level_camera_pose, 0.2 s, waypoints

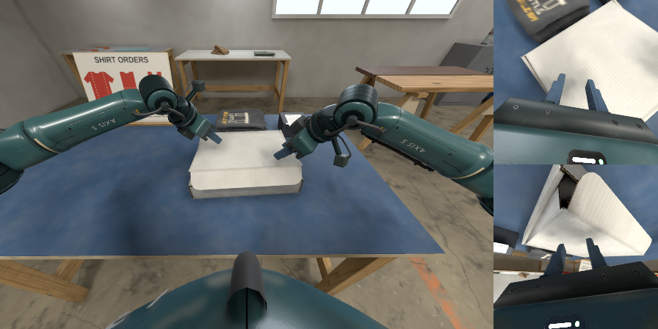R 104 285 378, -43 79 44, -59 13 -80, 40. L -109 286 453, 35 79 50, 73 11 -67, 40. Base. Head 0 42. Camera 424, 0 67 74, 100 0 0
R526571344457579544441513420040 L473572363535579550573511433040 B500500500 E500500

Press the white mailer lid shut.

R524569343458580543445515418043 L475572366532579552578509438040
